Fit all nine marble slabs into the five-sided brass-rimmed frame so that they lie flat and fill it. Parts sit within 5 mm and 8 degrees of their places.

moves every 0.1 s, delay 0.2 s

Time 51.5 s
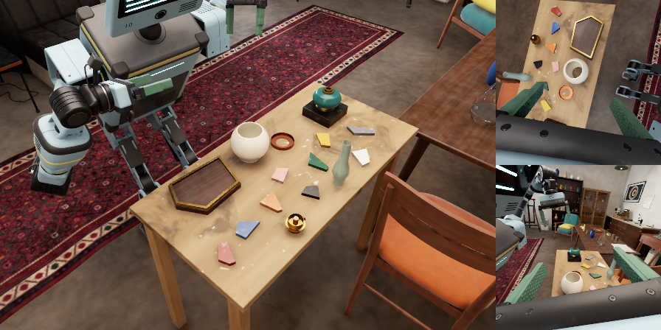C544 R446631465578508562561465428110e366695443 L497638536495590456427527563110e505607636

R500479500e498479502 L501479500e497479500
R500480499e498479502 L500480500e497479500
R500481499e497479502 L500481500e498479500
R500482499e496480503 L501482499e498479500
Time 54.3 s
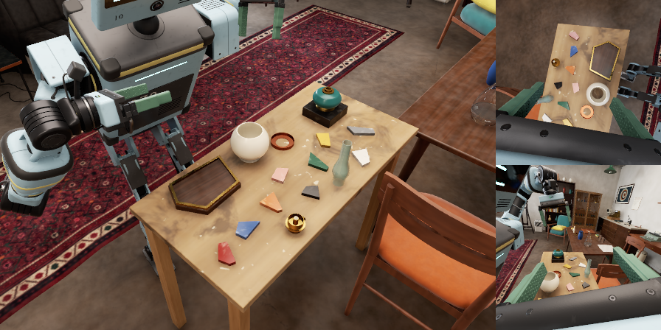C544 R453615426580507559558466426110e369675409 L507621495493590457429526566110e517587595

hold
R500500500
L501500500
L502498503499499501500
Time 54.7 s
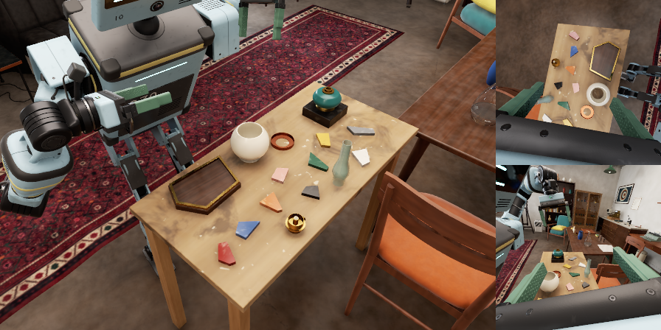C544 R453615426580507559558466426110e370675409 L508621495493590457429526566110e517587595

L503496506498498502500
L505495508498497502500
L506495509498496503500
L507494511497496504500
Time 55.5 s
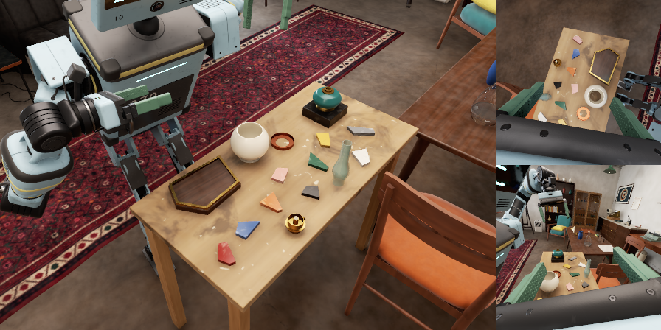C544 R453615426580507559558466426110e369675409 L512617502490586450421524557110e519592602

L508493520495495508500
L509495521495495509500
L508496521494495510500
L507496521494495510500
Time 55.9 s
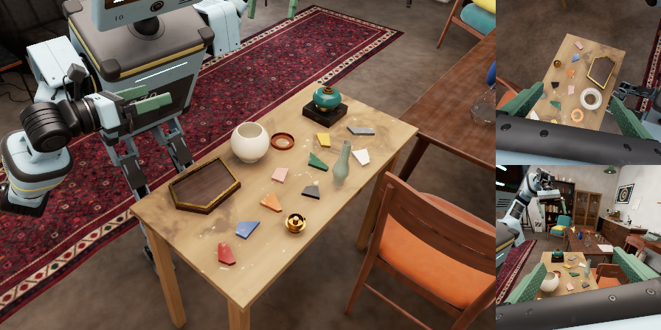C544 R453615426580507559558466426110e370675409 L516614511485581443414519548110e522601611

L506497520494496511500
L505499519495498512500
L504501518495499512500
L502502517495500512500e514540504
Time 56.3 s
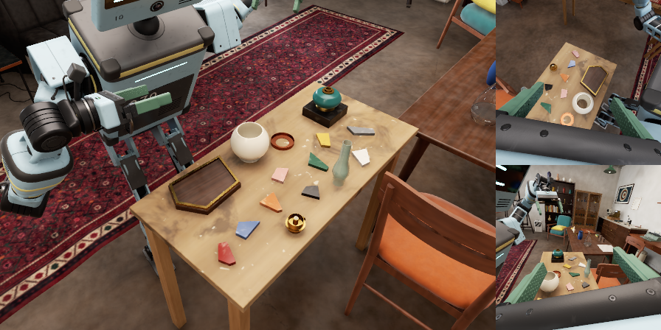C544 R453615426580507559558466426110e370675409 L518612520477572434409508541110e527616618

L500504515495501512500e514541500
L498504512495503513500
L496505509496505513500
L495505506497506512500e517538482
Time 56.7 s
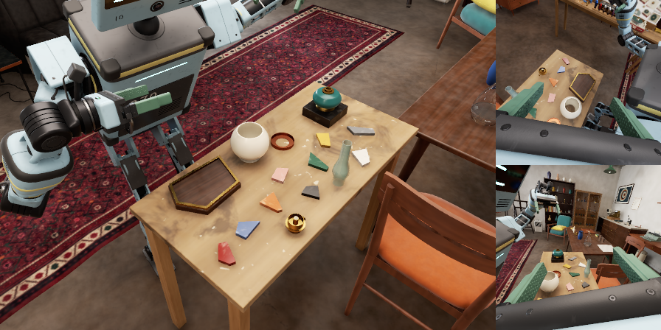C544 R453615426580507559558466426110e370675409 L519614527464560429409495542110e533634620

L493505503498507510500e518535476
L493506498498508510500e518533469
L494507491499508509500e518530463
L496507482500508509500e517526458
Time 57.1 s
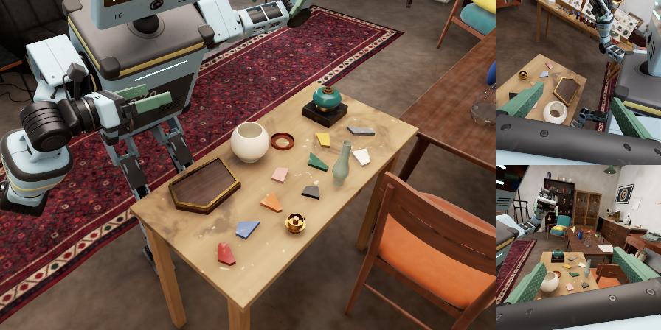C544 R453615426580507559558466426110e369675409 L517615529449550430415483549110e542651611

L498508470501508508500e516521452
L501512457502506507500e513516451
L502515448503502506500e509511456
L502519443504500504500e506508461
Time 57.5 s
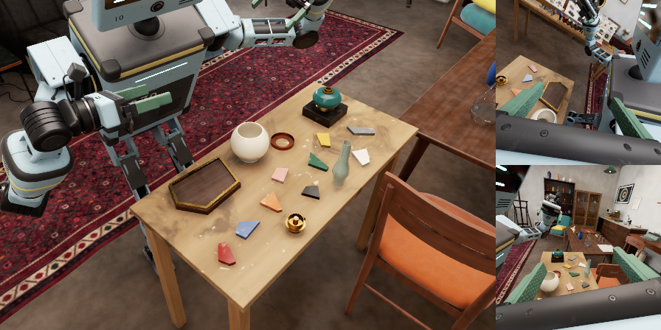C544 R453615426580507559558466426110e370675409 L515619519434541438426470560110e549663593

L502523443504499502500e504504464
L501527442504498500500e502504467
L498530444505498499500e500504468
L495533445505498497500e499502469
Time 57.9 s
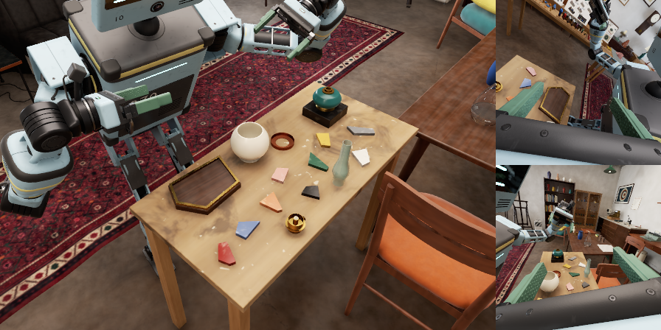C544 R453615426580507559558466426110e370675409 L516629494431542441428463558110e552667575

L492535448505498495500e499499472
L490536452505498494500e498499473
L488537455504498493500e497499473
L487538458504499492500e496498474
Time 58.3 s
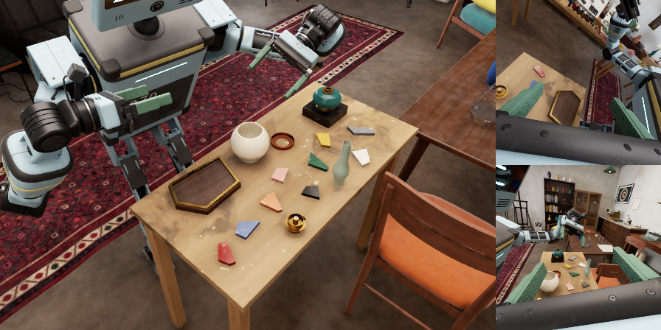C544 R453615426580507559558466426110e369675409 L512643471434550444425462554110e552667560

L487537463504500491500e495498475
L487536467503500490500e495496477
L488537470503500490500e495496479
L488535474503500490500e494495479
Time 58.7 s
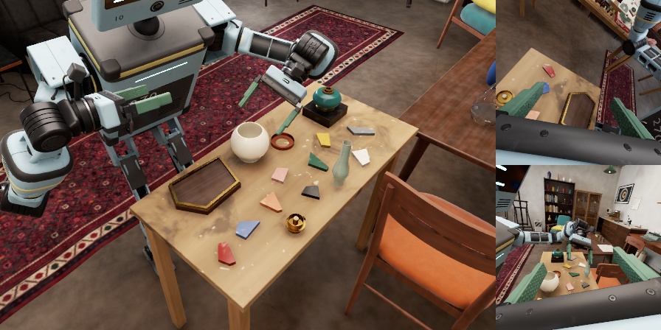C544 R453615426580507559558466426110e370675409 L506660453441562448421469552110e550666548

L489533477502501489500e494495481
L490531480501501489500e494495482
L492529483502501490500e494495483
L493525485501502490500e494495485
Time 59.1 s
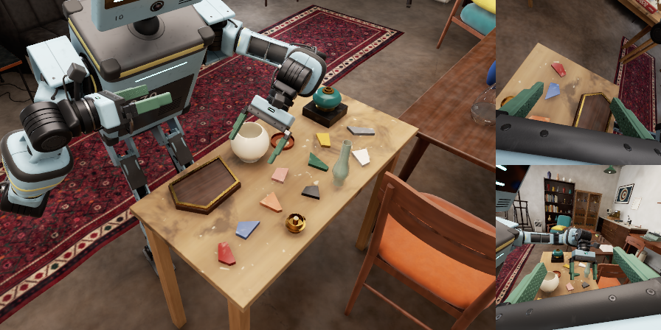C544 R453615426580507559558466426110e370675409 L501675442451573451417480552110e548664538

L494523488501502491500e495495487
L495521490501502492500e496495490
L496518491501502492500e495496489
L498515493500501493500e496498492
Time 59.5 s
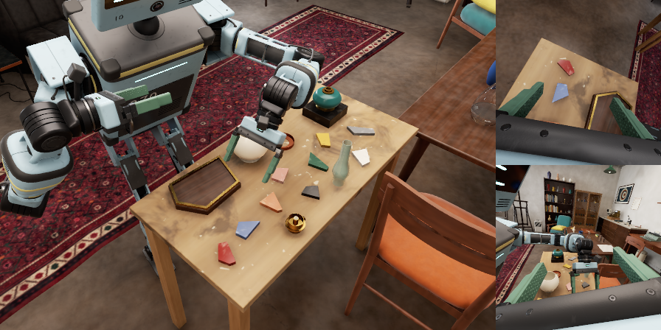C544 R453615426580507559558466426110e370675409 L498686436461580454417490554110e545662532

L498513494500501494500e497498494
L499509496500501496500e498497495
L499507497500501497500e498497496
L499505498
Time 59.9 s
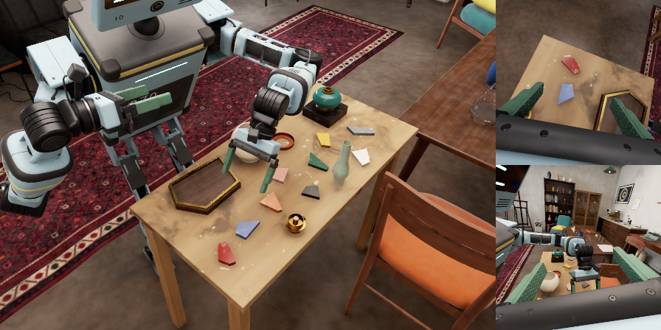C544 R453615426580507559558466426110e370675409 L497692433468584456417498556110e543661528

L499502499500500499500
hold
hold
L500500500
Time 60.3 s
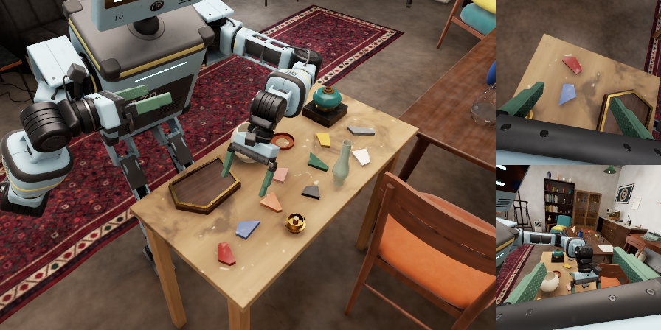C544 R453615426580507559558466426110e369675409 L497694432470584456418500557110e543660527

L500504499
L501511498
L501522497
L501531495500500500463
L502539493
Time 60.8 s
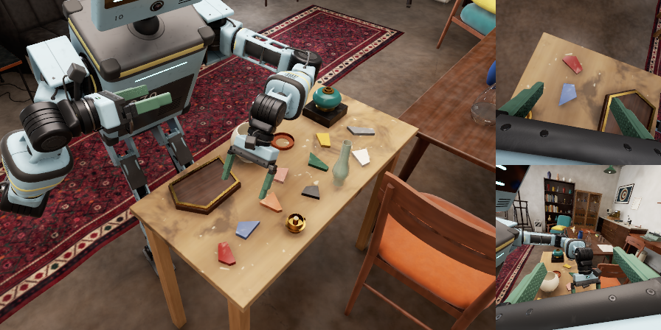C544 R453615426580507559558466426110e369675409 L497697432470585456418500557110e543661527

L502543493
L502541493
L501536494
L501525496
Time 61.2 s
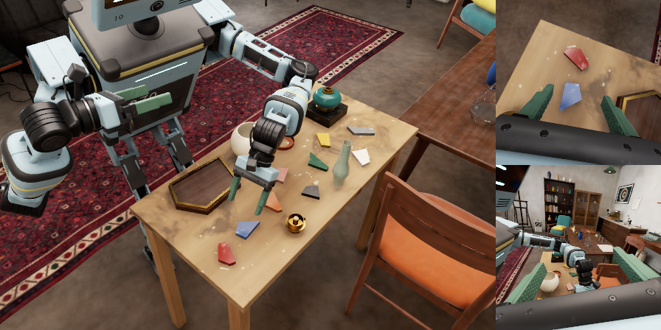C544 R453615426580507559558466426110e369675409 L497715429470585456418500557073e541669526

L501515498500500500500
L501506499
L500502500
hold
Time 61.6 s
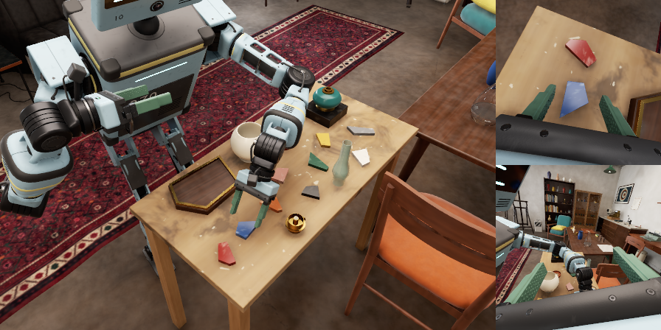C544 R453615426580507559558466426110e369675409 L498725428470585456418500557073e538675525

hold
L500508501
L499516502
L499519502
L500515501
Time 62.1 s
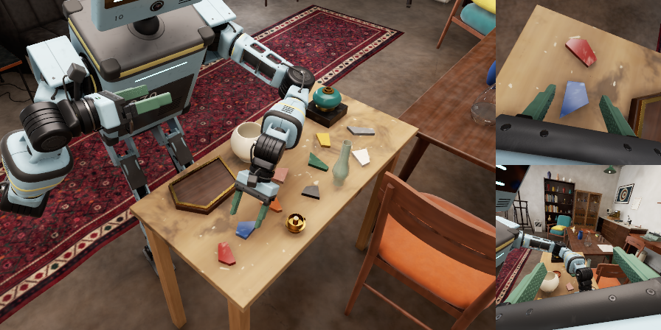C544 R453615426580507559558466426110e369675409 L498726428470585456418500557073e538676525

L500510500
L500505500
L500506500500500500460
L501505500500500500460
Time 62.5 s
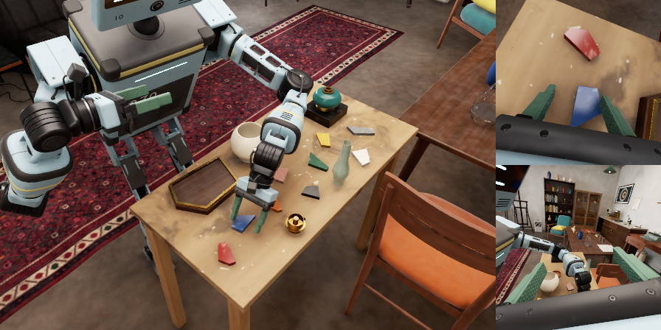C544 R453615426580507559558466426110e369675409 L497732429469585456418500557073e537679526

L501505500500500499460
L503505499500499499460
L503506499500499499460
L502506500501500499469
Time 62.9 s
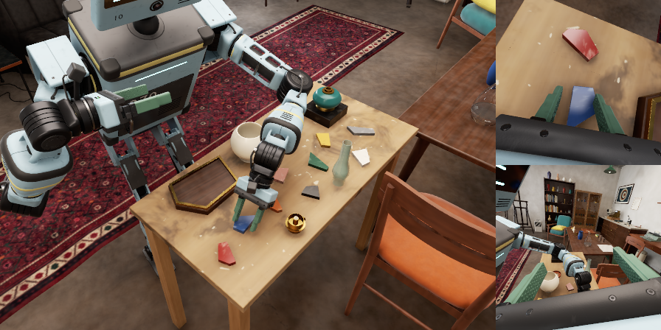C544 R453615426580507559558466426110e369675409 L497732429468584456418499558051e537679526

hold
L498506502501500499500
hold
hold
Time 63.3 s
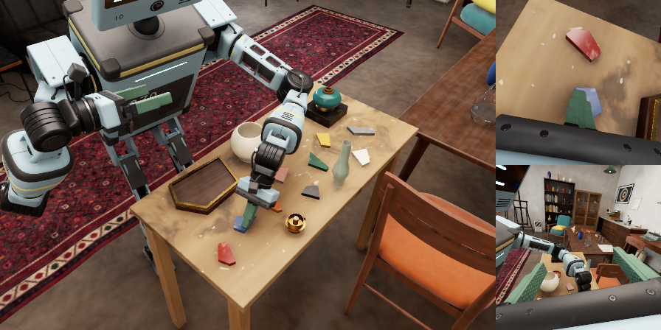C544 R453615426580507559558466426110e369675409 L498732428469584456418500557000e537679526

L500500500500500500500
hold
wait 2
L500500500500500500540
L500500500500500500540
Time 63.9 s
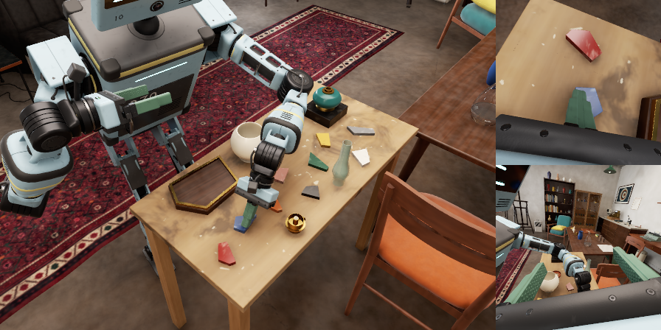C544 R453615426580507559558466426110e369675409 L498732428470584455418501557000e537679526

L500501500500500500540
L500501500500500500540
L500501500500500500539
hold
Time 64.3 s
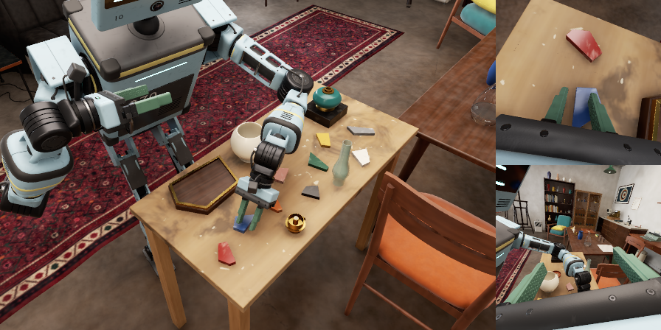C544 R453615426580507559558466426110e369675409 L498732428470584455418501557042e537679526

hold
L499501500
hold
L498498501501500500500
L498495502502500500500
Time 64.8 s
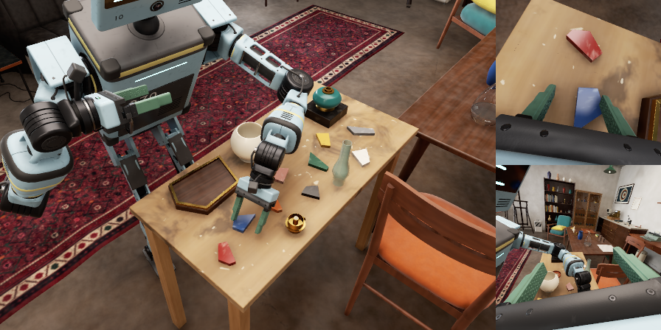C544 R453615426580507559558466426110e369675409 L498732428470584455418501557073e537679526

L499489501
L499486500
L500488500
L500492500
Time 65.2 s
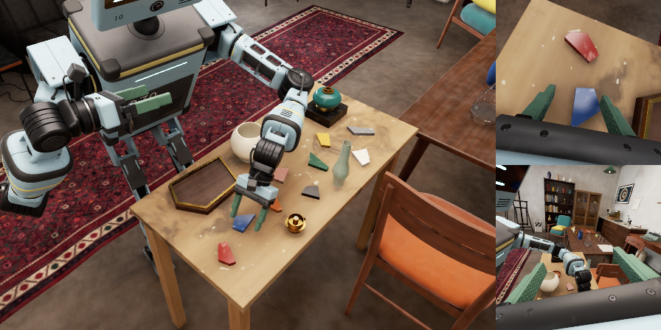C544 R453615426580507559558466426110e369675409 L497729429470585456418500557074e538678526

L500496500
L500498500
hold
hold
